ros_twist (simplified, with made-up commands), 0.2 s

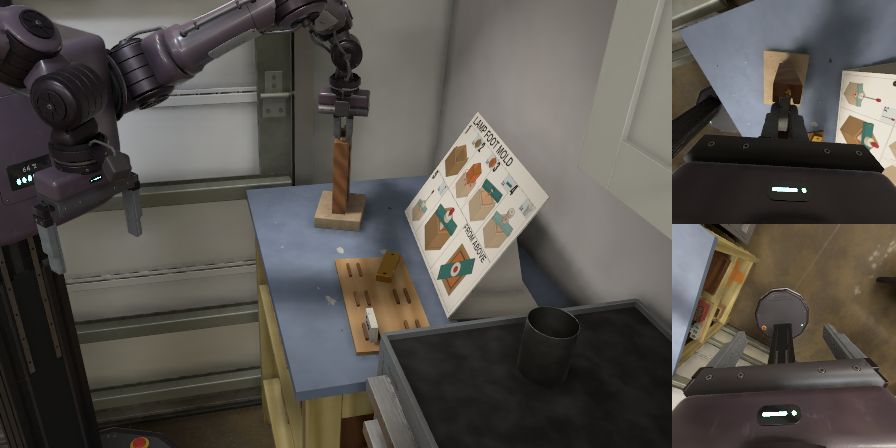R 304 -45 306, 0 0 -100, 0 -100 0, 110. L 199 667 196, 0 0 -100, 87 49 0, 13. Base. Camera 989 -444 774, -51 70 -51, 80 60 3

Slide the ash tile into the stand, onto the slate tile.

right_twist: {linear: {x: 0.000, y: 0.000, z: 0.000}, angular: {x: 0.00, y: 0.00, z: 0.00}}
right_gripper: {position: 0.110}
left_twist: {linear: {x: 0.001, y: 0.002, z: -0.091}, angular: {x: 0.00, y: 0.00, z: 0.00}}
left_gripper: {position: 0.000}
cmd_vel: {linear: {x: 0.000, y: 0.000}, angular: {z: 0.00}}
